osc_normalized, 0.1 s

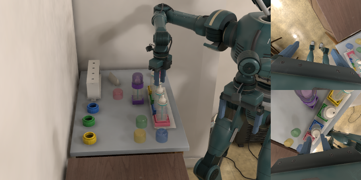R 287 -350 168, 1 -1 -100, -100 -5 -1, 32. L 486 144 291, 0 0 -100, 0 -100 0, 110. Base. Camera 1387 555 962, -62 -60 -51, -69 72 0

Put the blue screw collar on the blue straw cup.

[0.055, -0.065, 0.021, -0.001, -0.005, 0.003, -0.31, 0.000, 0.000, 0.000, 0.000, 0.000, 0.000, -1.00, 0.000, 0.000, 0.000]
